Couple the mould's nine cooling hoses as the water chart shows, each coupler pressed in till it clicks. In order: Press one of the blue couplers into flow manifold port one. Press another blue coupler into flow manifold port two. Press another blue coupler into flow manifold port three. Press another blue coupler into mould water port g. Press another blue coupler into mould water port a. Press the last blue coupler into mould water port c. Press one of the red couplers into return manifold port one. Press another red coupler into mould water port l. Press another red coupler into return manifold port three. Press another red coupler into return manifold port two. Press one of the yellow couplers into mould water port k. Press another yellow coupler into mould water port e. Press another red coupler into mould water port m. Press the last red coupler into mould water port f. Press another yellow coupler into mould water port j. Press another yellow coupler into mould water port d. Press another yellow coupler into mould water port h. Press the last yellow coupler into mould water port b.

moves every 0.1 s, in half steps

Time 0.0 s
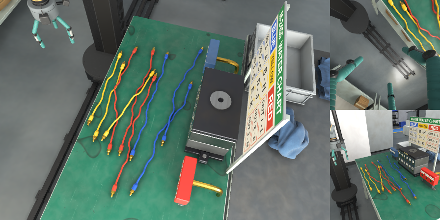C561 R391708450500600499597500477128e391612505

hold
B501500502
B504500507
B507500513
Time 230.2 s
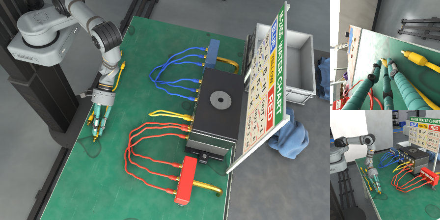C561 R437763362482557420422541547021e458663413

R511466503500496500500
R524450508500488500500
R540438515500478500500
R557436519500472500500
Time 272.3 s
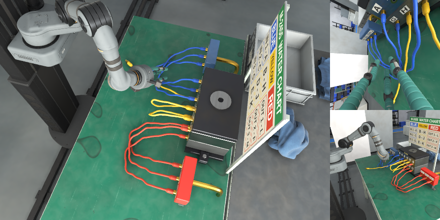C561 R511733428555557560544541420033e455637404

R475516520500462500500
R475516520500464500500
R474516523500464500500
R474516523500462500500
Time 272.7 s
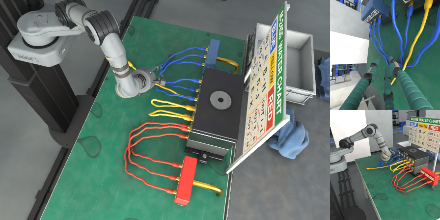C561 R505736433537558573564541435033e460642401

R474518523500462500500
R475518520500464500500
R475516520500464500500
R474516523500462500500
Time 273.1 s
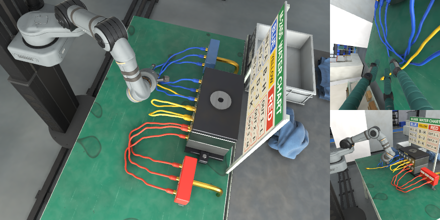C561 R499740437514557581580541456033e466648400

R474516523500462500500
R474516523500464500500
R474518523500464500500
R473518521500462500500
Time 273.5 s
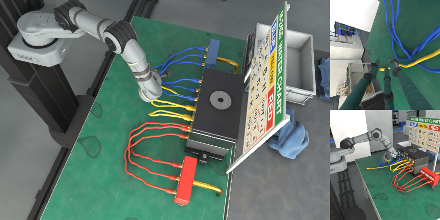C561 R493743442491557582589541480033e473654403

R474516523500462500500
R474516523500462500500
R474518523500462500500
R473518521499464498500
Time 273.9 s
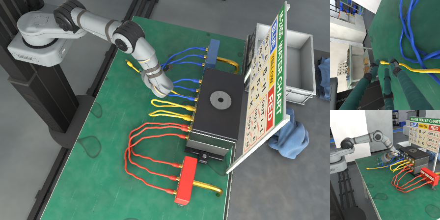C561 R488747447468557576591542507033e479660410

R473518521500464500500e520524544
R473518521500464500500e521530546
R476520522500464500500
R478518518500468500500
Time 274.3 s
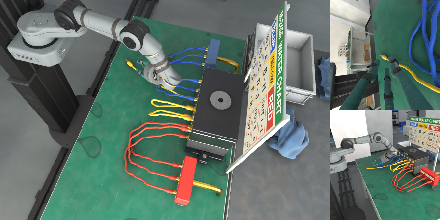C561 R482751451449557565586541531033e484665419

R485514514500478500500
R489510509500486500500
hold
R498500501
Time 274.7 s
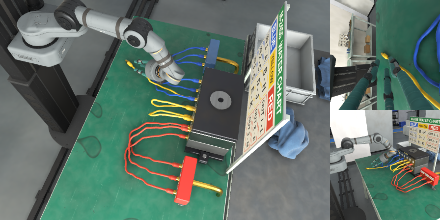C561 R480753453442557558581541541033e486668424

hold
hold
R493502504
R486506511499500498500
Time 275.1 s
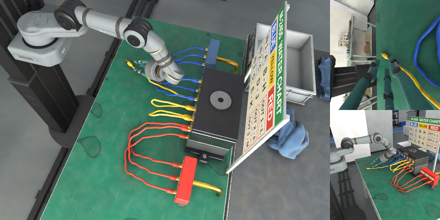C561 R479753453442557558581541541033e485667424

R476510522
R466512533
R461518536
R462520533
